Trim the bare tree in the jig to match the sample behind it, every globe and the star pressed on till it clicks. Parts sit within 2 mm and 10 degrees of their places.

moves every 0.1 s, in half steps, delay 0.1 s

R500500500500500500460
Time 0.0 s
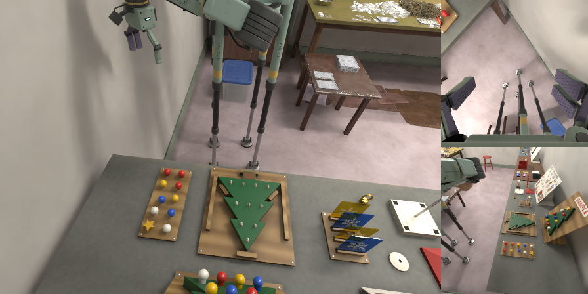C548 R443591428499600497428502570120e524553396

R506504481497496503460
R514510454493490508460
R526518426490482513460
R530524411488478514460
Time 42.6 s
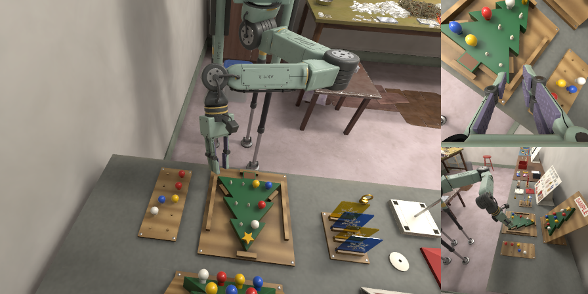C548 R502633352508587452415481450028e585583401

R404522517506526507500
R409530517506526507500
R433530511504518506500
R458528509502510505500
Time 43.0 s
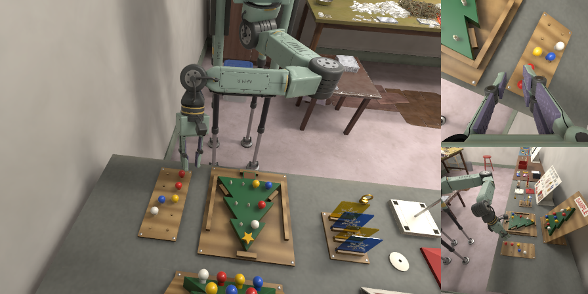C548 R481637356495589455408478466028e574586395

R479518504501506503500
hold
R500500500
hold
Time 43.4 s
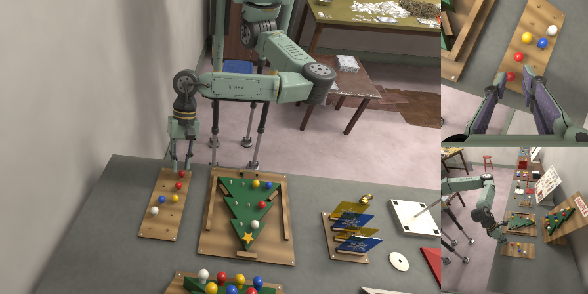C548 R475641357491590457407477471028e571589394

hold
R502510501
R502522501
R503528499
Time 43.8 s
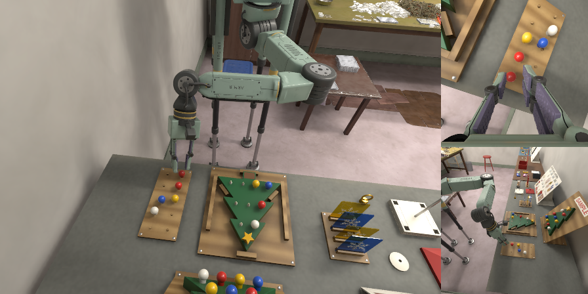C548 R476641357491590457407477471028e571589394

R500528500
R500522500
R500518500
hold
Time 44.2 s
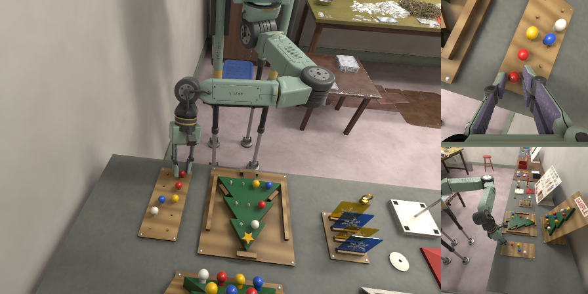C548 R476647357491590457407477471028e571592394

R500502500
hold
hold
R500500500500500500472
hold
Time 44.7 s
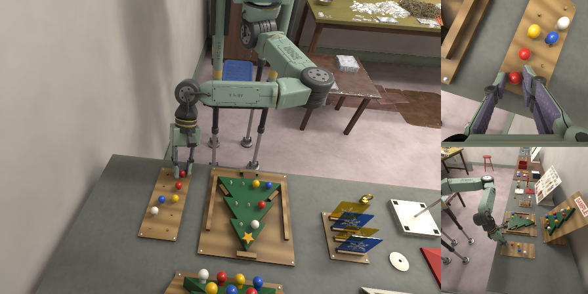C548 R476648357491590457407477471028e571593394

hold
hold
hold
hold
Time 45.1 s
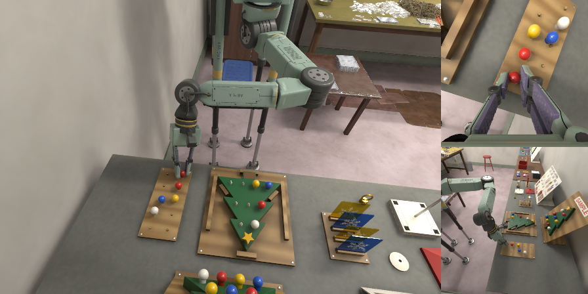C548 R476648357491590457407477471020e571593394

hold
hold
R500494500
R500476500
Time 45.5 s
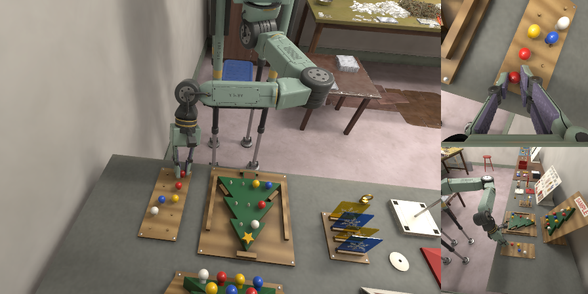C548 R476648357491590457407477471019e571593394

R510458497500496500500
R533446494500490500500
R557446489500484500500
R576454483500480500500
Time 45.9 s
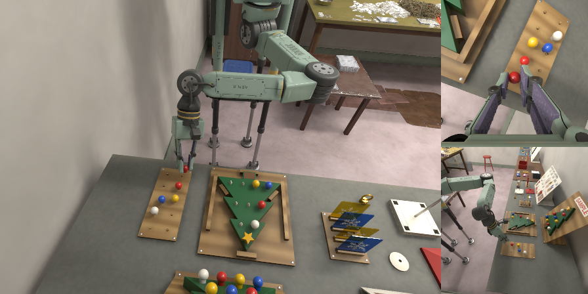C548 R480639356493590456409476467019e573589395

R585468483503478499500
R590480481501476498500
R594490480500476500500
R597498479500476500500
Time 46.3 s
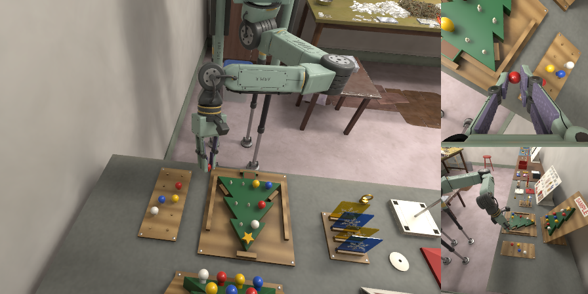C548 R499633352500590456416477452019e584585401

R590506481500476500500
R583516482501478498500
R571520486501482498500
R551522491500488500500
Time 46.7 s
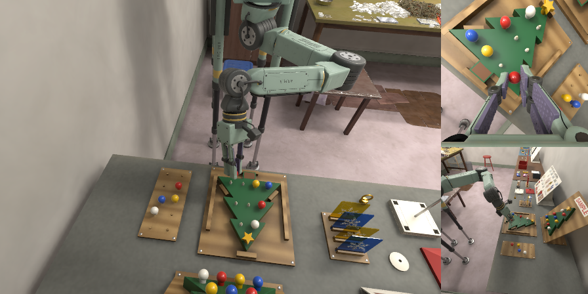C548 R518634348507590457425477438019e596586409

R528518494500494500500
R512510498
R503502499
R500500500
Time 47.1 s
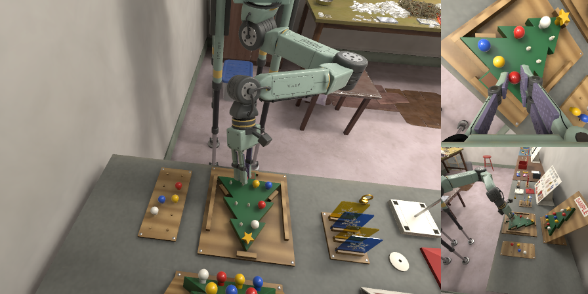C548 R524637347509590457427477435019e599588412

hold
R500504500
R500512500
R501518498
R501520498
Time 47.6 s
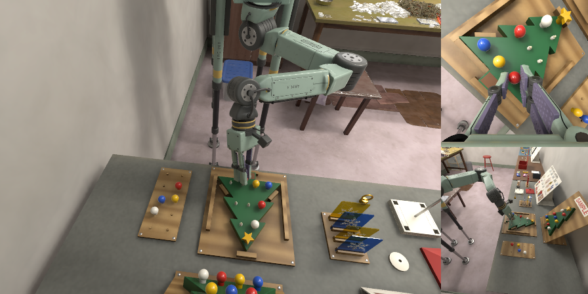C548 R524639347509590457427477435019e599589412

R500520500
R498520499
R500520500
R500520500
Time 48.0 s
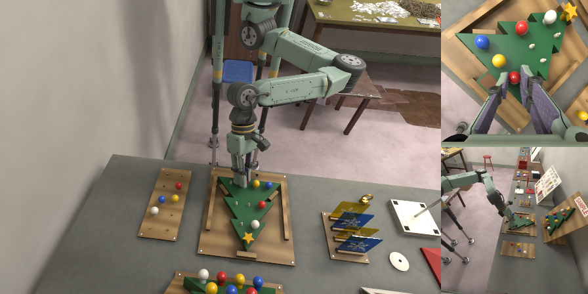C548 R524642347509590457427476436019e599590412

R500522500
hold
R500516500
R500508500
R500504500
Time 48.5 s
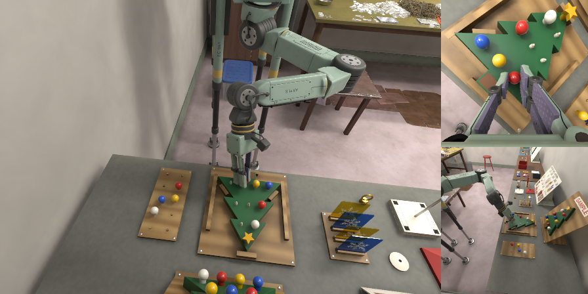C548 R523642347509589456427476436019e600591412

R500502500
hold
hold
R500502500500500500510
R500502500500500500509
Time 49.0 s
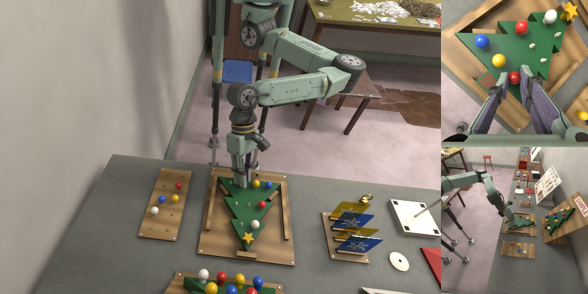C548 R523642347509590457427476436019e600591412

hold
hold
R500492500
R500474500
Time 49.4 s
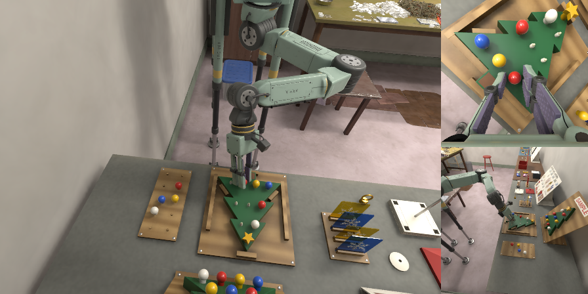C548 R523642347509590457427476436028e600591412

R487458495500504500500
R455452484499512497500
R424458473495518496500
R407470469493524495500
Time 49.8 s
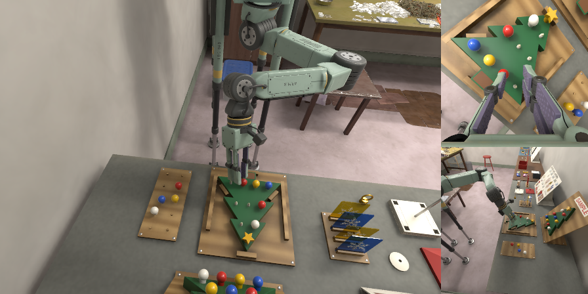C548 R517634345507589456423477440028e597587410

R404484465493528495500
R400492464493528495500
R398498465491528494500
R400502466491530494500
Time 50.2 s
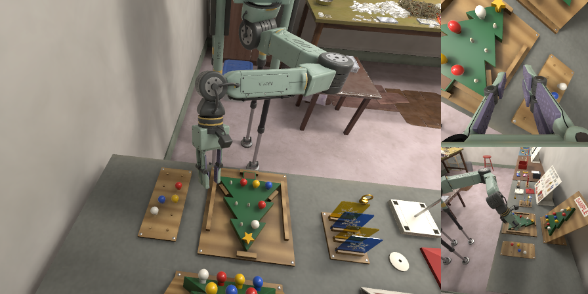C548 R496631337502587451412478457028e582583399

R401508466493530495500
R401516466493528497500
R405524468493528497500
R410534467493528495500
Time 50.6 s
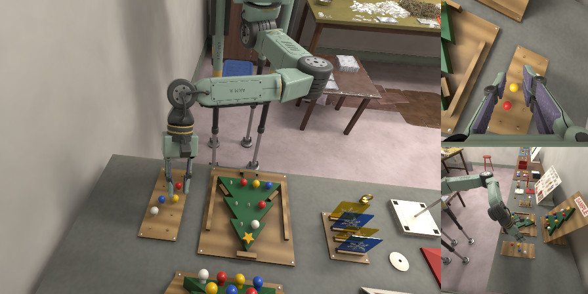C548 R475633330494585447405480478028e566583392

R429538473493524497500
R451538482494516498500
R473528491
hold
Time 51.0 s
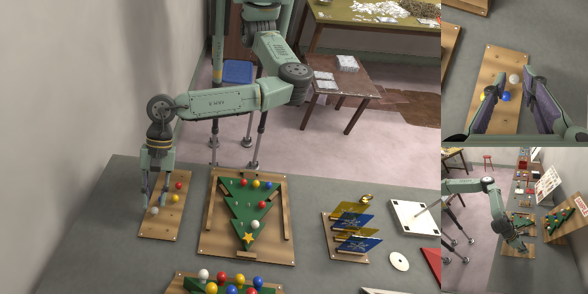C548 R461640325489583446402483492028e553587389

hold
hold
R501502498
R501506498
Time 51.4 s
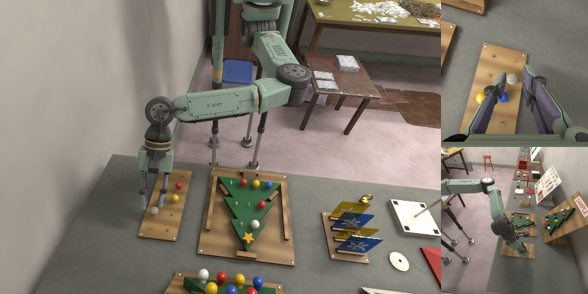C548 R460641325489583445402482493028e552588389

R502518501
R502526501
R500528500
R500526500
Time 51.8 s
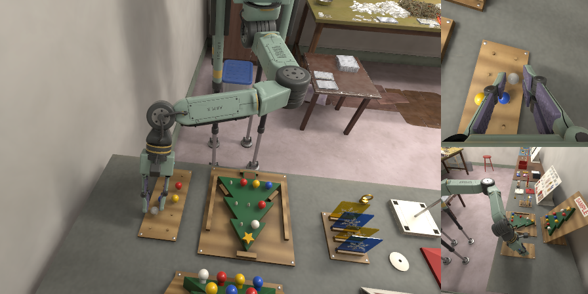C548 R461645325489583445402482492028e553590389

R500520500
R502514501
hold
R500502500
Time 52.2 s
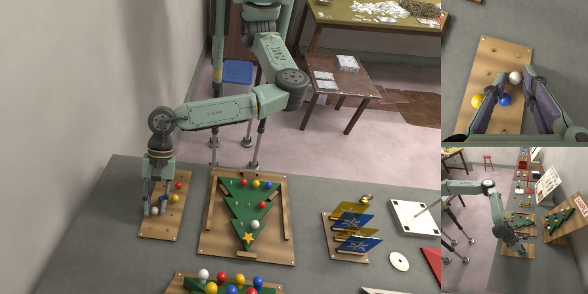C548 R461649325489583445402482492028e552592389

hold
hold
R500500500500500500472
hold
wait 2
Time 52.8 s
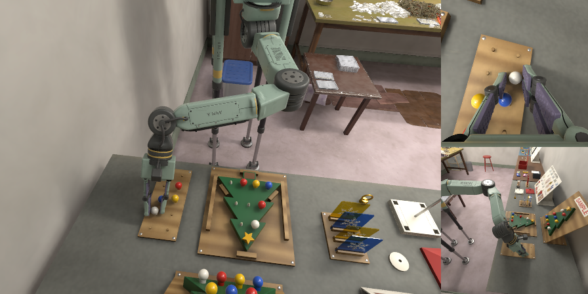C548 R461649325489583445402482492024e552592389

hold
hold
hold
hold
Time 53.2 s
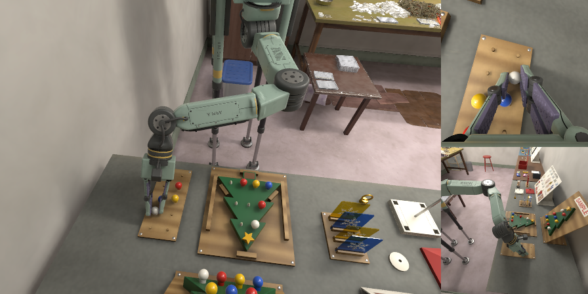C548 R461649325489583445402482492020e552592389

R500494500
R500478500
R509460504500498500500
R531448515500492500500
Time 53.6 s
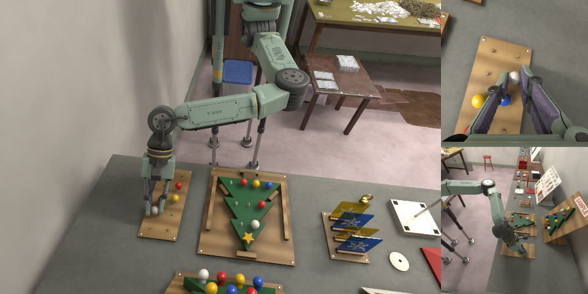C548 R461647325489583445402482493019e552591389

R553446524500484500500
R570454531500478500500
R579468534502474501500
R583480536502472501500
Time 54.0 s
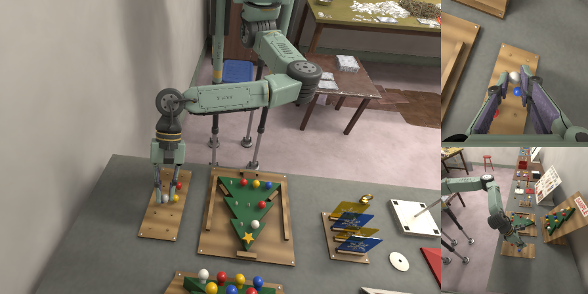C548 R471636330494582444403481483019e561585391

R586486537501472498500
R588492538501472498500
R588498538503472499500
R590506539503472499500
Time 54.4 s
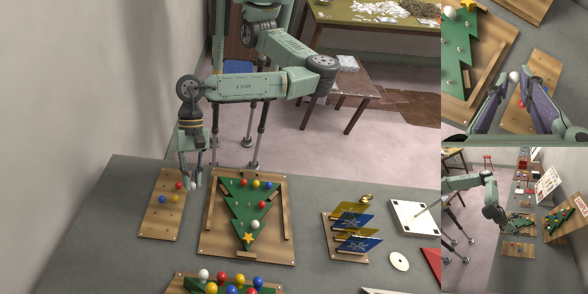C548 R489633338505582444409481464019e573583395

R584512537501474498500
R577518534501476498500
R566522529501480498500e540502523
R547524522502486501500e529502518
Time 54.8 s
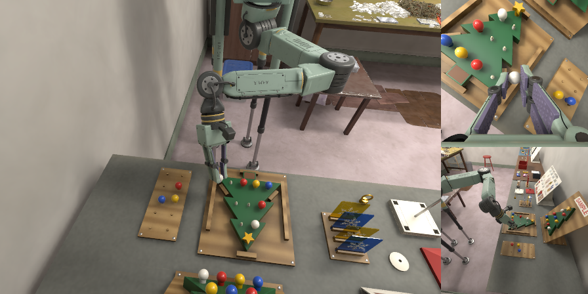C548 R507634345515583446417481448019e585584401

R527518513502492501500e517504511
hold
hold
hold
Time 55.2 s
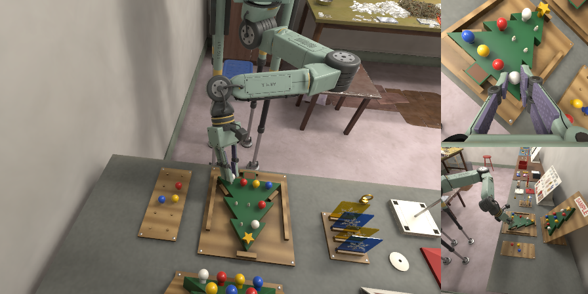C548 R514638348519583448421482442019e589584404

R500508500
R503516499
R503520499
R500520500
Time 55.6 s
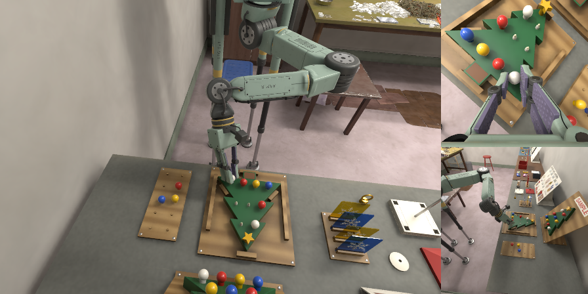C548 R514640348519583448421482442019e589585404

R499520502
R502520501
R502518501
R500520500
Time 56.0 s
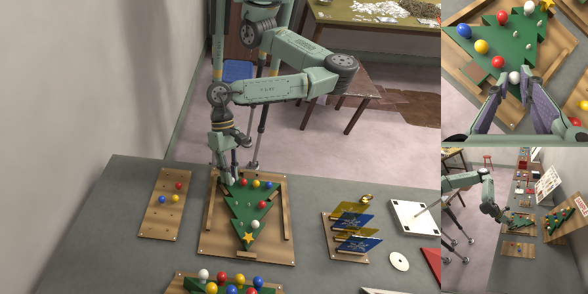C548 R514643348519582447421481442019e589587404

hold
hold
R502510501
R502504501
R502502501
